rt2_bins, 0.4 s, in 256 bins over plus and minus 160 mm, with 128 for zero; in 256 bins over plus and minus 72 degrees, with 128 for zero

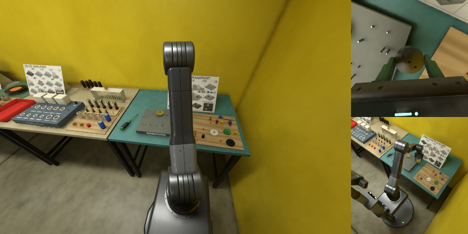R 604 59 934, 0 0 -100, 45 -89 0, 61. Base. Head 8 43. Camera -86 12 1529, 72 10 -69, 14 -99 0

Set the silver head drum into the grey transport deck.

0 127 197 147 128 128 149 136 128 128 128 128 128
